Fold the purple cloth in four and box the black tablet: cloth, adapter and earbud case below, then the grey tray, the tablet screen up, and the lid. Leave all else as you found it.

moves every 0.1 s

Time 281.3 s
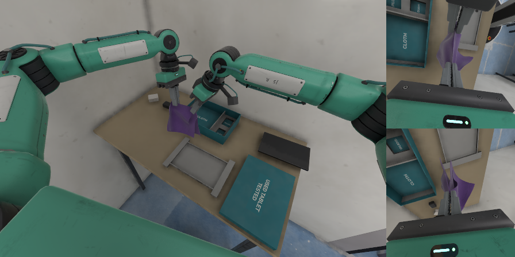C548 R498600364460591509443483420003e597554306 L482602374510596473443483420002e396550342 E517548

hold
hold
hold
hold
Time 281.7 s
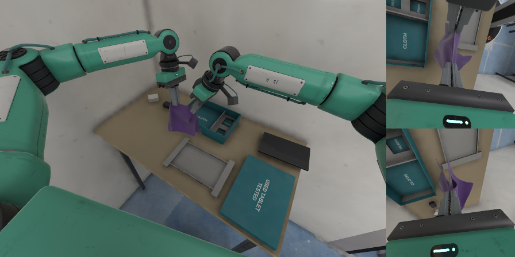C548 R498600364460591509443483420003e597554306 L482602374510596473443483420002e396550342 E517548

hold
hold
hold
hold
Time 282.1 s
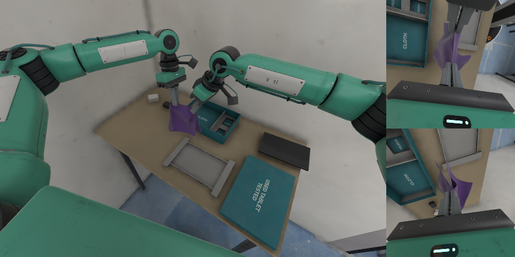C548 R498600364460591509443483420003e597554306 L482602374510596473443483420002e396550342 E517548

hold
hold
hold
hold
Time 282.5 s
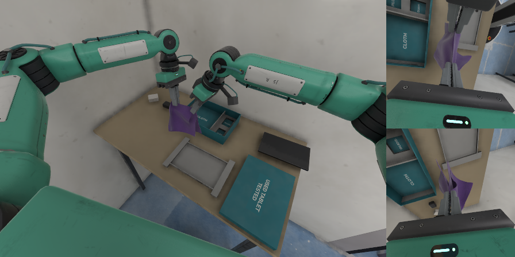C548 R498600364460591509443483420003e597554306 L482602374510596473443483420002e396550342 E517548

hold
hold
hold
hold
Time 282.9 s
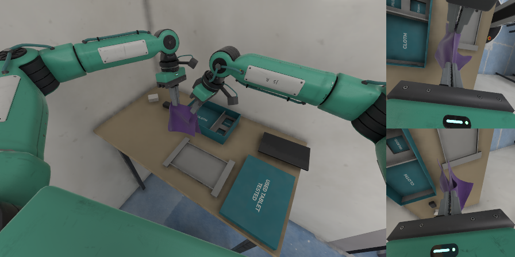C548 R498600364460591509443483420003e597554306 L482602374510596473443483420002e396550342 E517548

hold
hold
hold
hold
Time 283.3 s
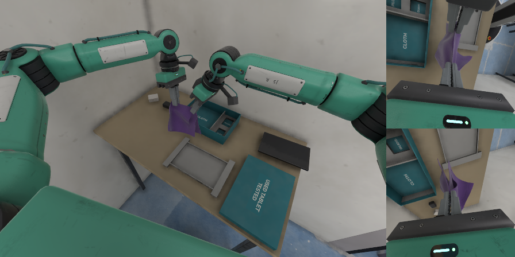C548 R498600364460591509443483420003e597554306 L482602374510596473443483420002e396550342 E517548

R502507501 L501507501
R503516504 L503516504
R504525507 L505525508
R507528511 L507528512
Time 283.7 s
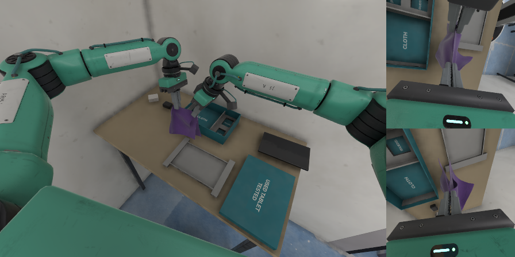C548 R499609367460591508443482420003e597557306 L484610377510596473443483420002e398553343 E517548

R511523516 L511523516
R515515520 L515514520
R517510522 L517509522e527502510
R517509522 L517508522
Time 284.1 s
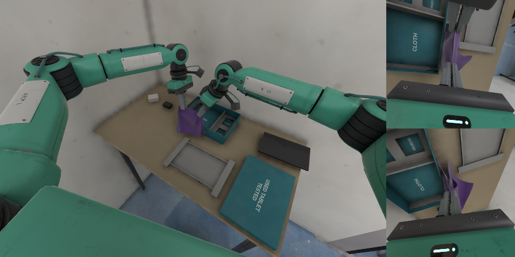C548 R506615376460591508443482420003e596562306 L490617386510596473443483420002e406557346 E517548

R515511521501500499500 L516511521
R514514519502500499500 L514515519502499499500
R513517517502500499500 L513516517
R513517516 L512517516502500499500
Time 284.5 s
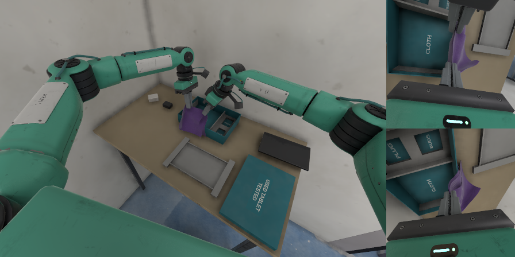C548 R511622384461591510443484419003e593566307 L496624394511596474443485419002e416560349 E517548

R513517516501500499500 L513517517
R513518516502500499500 L513518517502500499500
R513518516 L513517516
R513517516502500499500 L513517516
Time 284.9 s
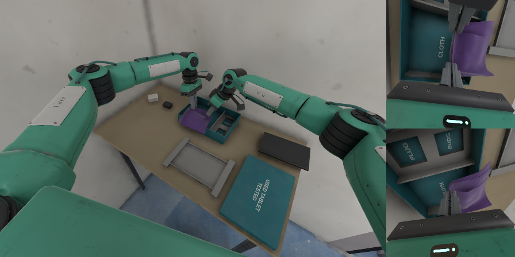C548 R517630392462592511443486419003e590570308 L501632402512596475443486419002e426565351 E517548

R513517516 L513517517502500499500e533509503
R513518516501500499500 L513517517
R513517517501500499500 L512517517502500499500
R512516516502500499500 L512517516
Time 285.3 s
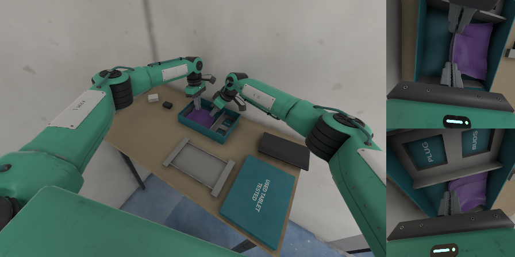C548 R522638400463592512443488419003e583575309 L506640410514596477442489419002e439569351 E517548

R511514513 L511514514502500500500
R509511510 L509511510502500500500
R504504503 L504504503
R499497497501500499513 L499497497501500500514
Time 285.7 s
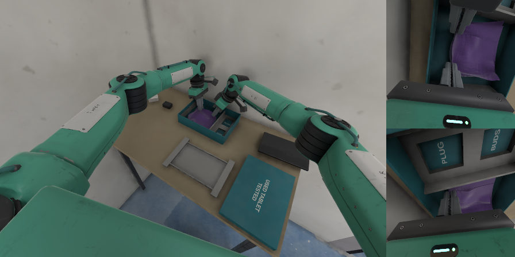C548 R525642403463592513443489419003e578577309 L509644414514597478442490419002e449572350 E517548

hold
hold
hold
hold
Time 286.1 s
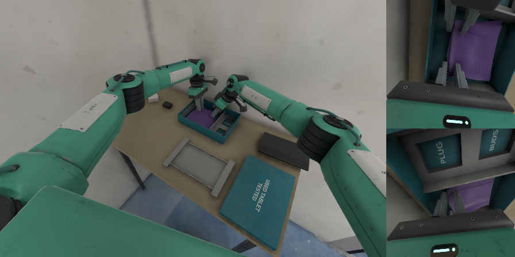C548 R525642403464592514443490419016e579577309 L509643414514597479442490419016e448572350 E517548

hold
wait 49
L499498498
hold
hold
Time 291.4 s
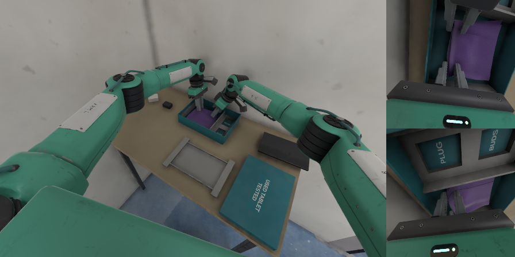C548 R525642403464592514443490419016e579577309 L509643414514597479442490419016e447572350 E517548

hold
R501488499501500499503 L501488499501500499503
R502477500503500498505 L502477500503500498505
R503469501504500498500 L502469500504500497500
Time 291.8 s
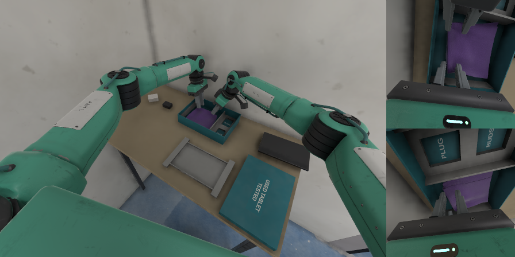C548 R525636404466592516443493418021e581574309 L509637414516597481442494419021e445570350 E517548

R503469499504500497500 L500468500505500497506e488484503
R507474489503499496500 L489474505506503500500e488484502
R512481476501497496500 L476484509508507502509e485488502
R519489463499496495500 L462493514510512505500e479493500
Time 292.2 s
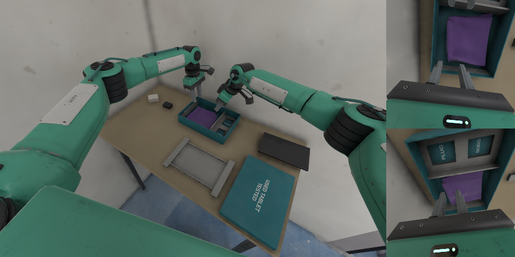C548 R529627397471594519445499417021e590567308 L502629418514599490436502423036e436563351 E517548

R522493453497495494500 L451496518512515507509e476493500
R523497448496494493500 L446499518512515508500e473494498
R523496448497494494500 L445499519513515509509e472495496
R523497448497494494500 L446499519513516509500e472495495
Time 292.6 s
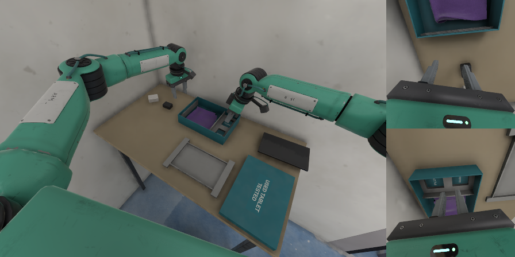C548 R538626376479597513452501413021e609563300 L479629427502600507420506440054e422560350 E517548

R523496448496494493500 L447499519513516508509e471495494
R523498448496494493500 L447499519513516508500
R523496448496494493500 L446499520513515508509
R524497447496494493500 L448498519512515508500
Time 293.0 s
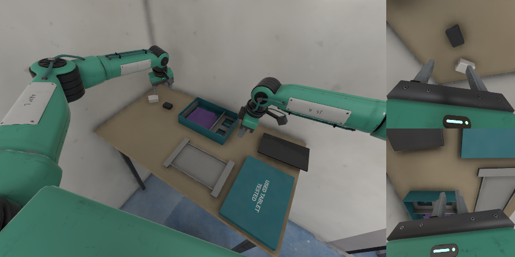C548 R548625354488599507459502409021e622558291 L456629436494596527408505462072e407559347 E517548

R524496449496494494500 L451498518512514508504
R524496449496494494500 L461498514510512507500e481500493
R523497450496494493500e520492479 L472499510507508505500e488497494
R519497459497495494500e515491483 L487497505504504502500e495500497
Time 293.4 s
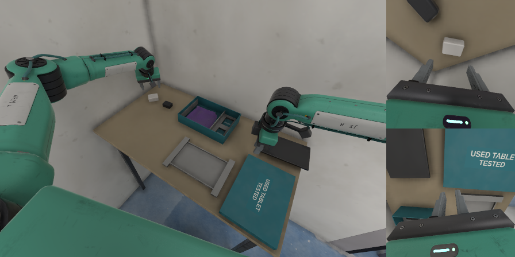C548 R557623334497600502468501405021e633553280 L441628442491591540403500477076e397557343 E517548

R514497470498496496500e511493487 L496497501
R508500482
R503499494
hold
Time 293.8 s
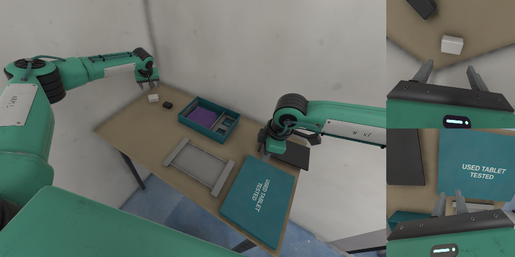C548 R560623328500600501470501405021e636551276 L441628443491591540403501477076e397557343 E517548

hold
hold
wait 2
R500499500
hold
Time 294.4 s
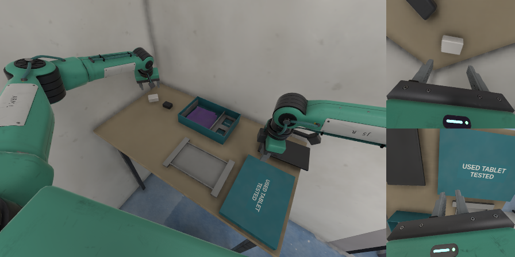C548 R560622328500600501470500405021e636551276 L441628443491591540403501477076e397557343 E517548

hold
hold
L501509499
L501521499500499501500
R500500499 L501529499
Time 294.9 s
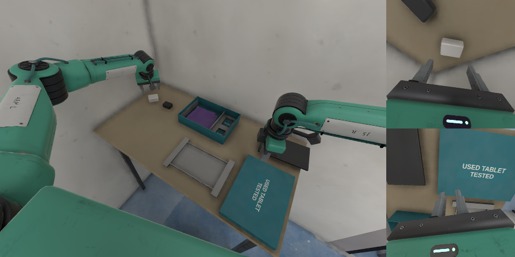C548 R560622328500600501470501405021e636551277 L441632443491591540403500477076e398559343 E517548

L501530499500499500500
L500524499500499500500
L501515499
L501506498
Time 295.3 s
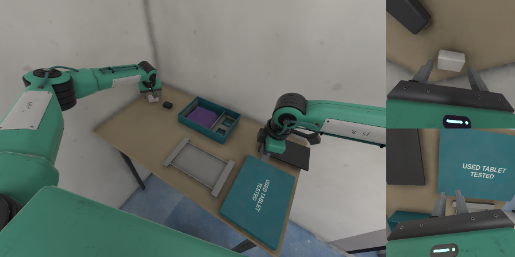C548 R560623328500600501470501405021e636551276 L441643443490591540403500476076e401565344 E517548

hold
hold
L500498499500500500460
L500498499500500500460
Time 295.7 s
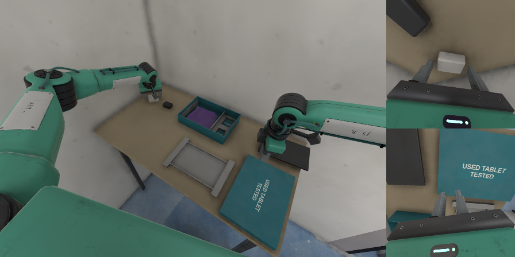C548 R560623328500600501470501405021e636551277 L441644443490591540403500476069e401565344 E517548

L500498499500500500460
L500499499500500500490
L500499499500500500490
L501498499500500500490
hold
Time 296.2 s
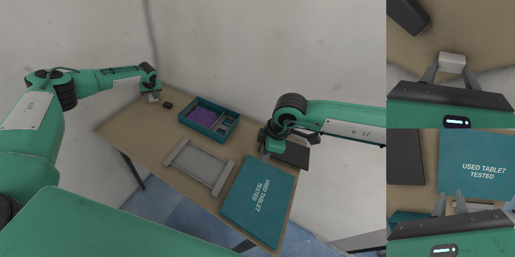C548 R560623328500600501470501405021e636551277 L441644443490591539403500476055e401565344 E517548

hold
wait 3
L500487498e501493501
L501473498e499486501
L505459496e498482501
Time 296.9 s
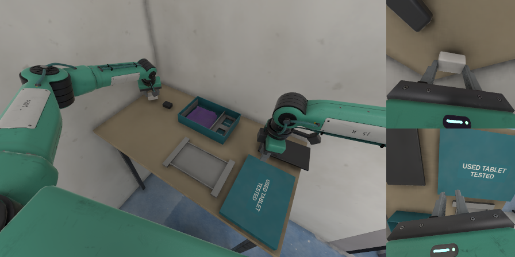C548 R560622328500600501470500405021e636551276 L441638443490591540403500476055e400561344 E517548

L513454492500499500500e498481499
L528466485500495500500e507485504
L541483479500491500500e518492508
L548495475500489501500e525495510
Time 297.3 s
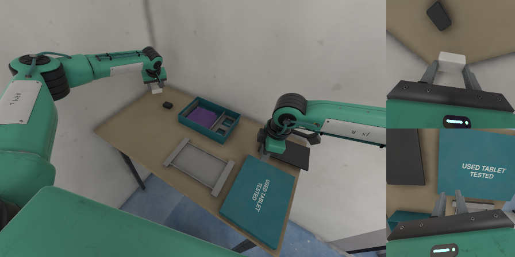C548 R560623328500600501470501405021e636551277 L452625437487591539405500469055e401555345 E517548

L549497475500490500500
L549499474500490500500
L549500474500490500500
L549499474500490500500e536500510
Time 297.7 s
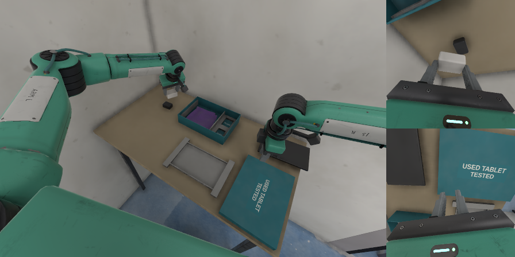C548 R560623328500600501470501405021e636552277 L473625426481591537411500455055e412554348 E517548

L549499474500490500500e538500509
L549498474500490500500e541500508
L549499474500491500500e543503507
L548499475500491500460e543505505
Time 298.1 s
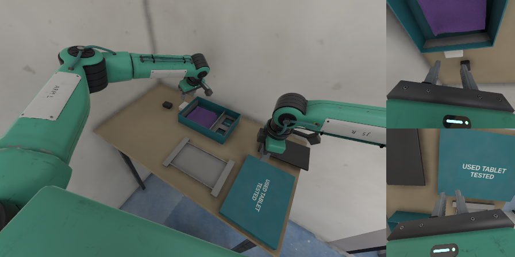C548 R560622328500600501470500405021e636551277 L494625415476591534419500442045e428553351 E517548

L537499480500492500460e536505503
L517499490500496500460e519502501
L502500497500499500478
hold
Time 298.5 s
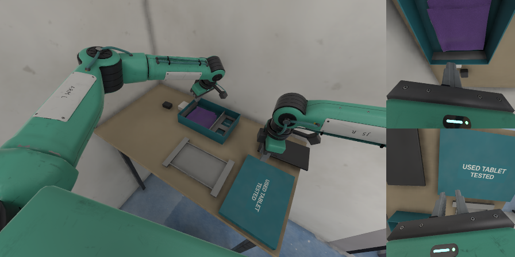C548 R559623328500600501470501405021e635551277 L503625410473591532423500436000e436554352 E517548

hold
hold
L494500503498498497513
L487502507494495494539
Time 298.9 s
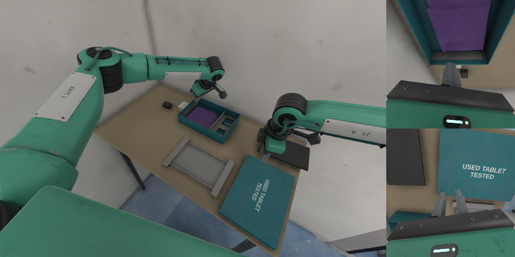C548 R559623328500600501470501405021e635551277 L503625411474592530424500435004e435554352 E517548

L478504513491492490500
L474505517489490487539
L472506518488489486500
L473505517488489486516
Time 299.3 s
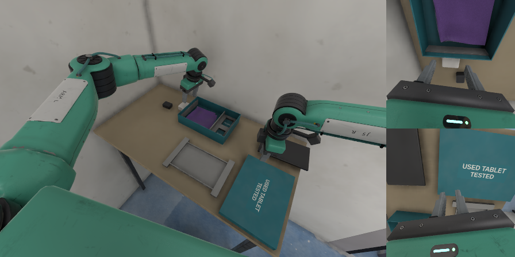C548 R560623328500600501470501405021e636551277 L493628418488599512434501425064e428559351 E517548

L478503513490491489500
L486501509493494492500
L494501503
L498499500
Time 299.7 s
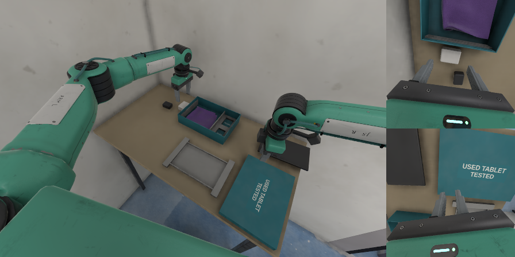C548 R560623328500600501470501405021e636551276 L486629422500600500441500419076e426563351 E517548

hold
hold
hold
hold
L500510499
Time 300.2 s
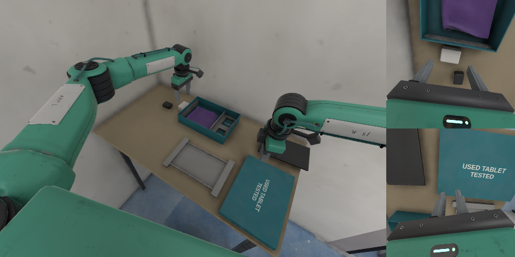C548 R560623328500600501470501405021e636551277 L486630423499600501441500419076e426563351 E517548

L500521499499500499500e509510500
L501529498
L501530498
L500524498
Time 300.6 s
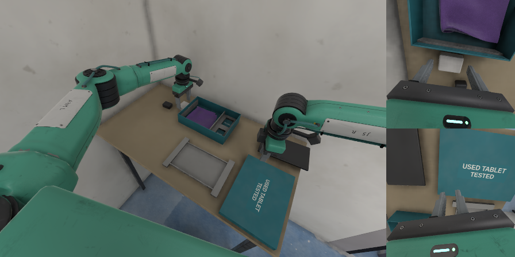C548 R560623328500600501470500405021e636551276 L486642422500600499441499419076e428568351 E517548

L499515499
L500506499
hold
hold
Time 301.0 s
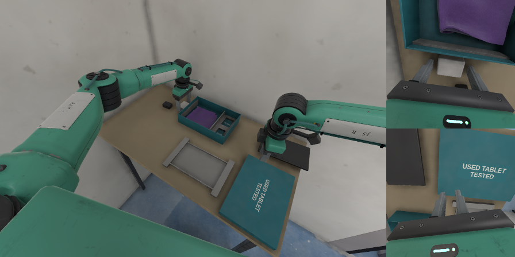C548 R560622328500600501470501405021e636551277 L486645422500600500441500419076e429570350 E517548

L500498499500500500460
L499498499500500500460
L500498499500500500460
L500499499501500500460
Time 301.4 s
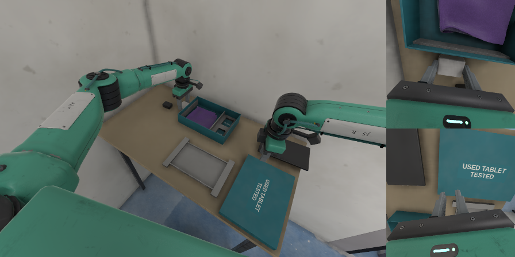C548 R560623328500600501470501405021e636551276 L486645423500600500441500419055e429570350 E517548

L500499498501500500490
L499499498500500500490
L499499499500500500490
hold
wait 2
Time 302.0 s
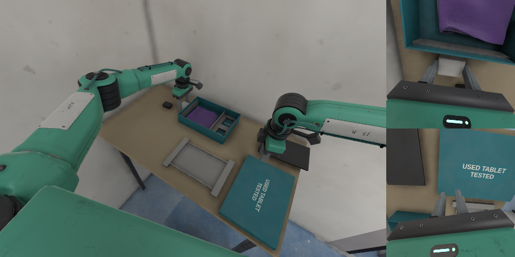C548 R560623328500600501470501405021e636551277 L486645423500600500441500419055e429570351 E517548

hold
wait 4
L499487499
L500474499
L504460497e501480503
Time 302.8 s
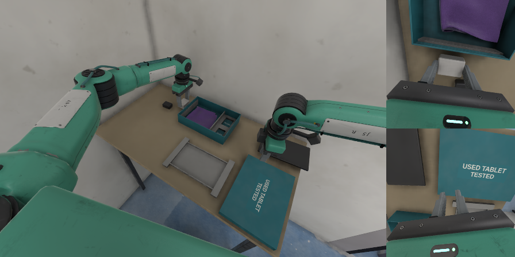C548 R560623328500600501470500405021e636551276 L487638422500600500441500419055e428568351 E517548

L510455493e503477503
L524464485e508484502
L538481477e518493503
L546493473e524498503
